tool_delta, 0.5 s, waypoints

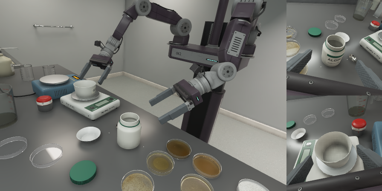R -246 283 774, -31 61 -73, -92 0 39, 110. L 71 277 491, -82 54 -18, -21 0 98, 110. Camera 408, 3 41 91, 100 -8 0

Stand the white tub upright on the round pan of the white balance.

R516500430501500500500 L500500500500500500500
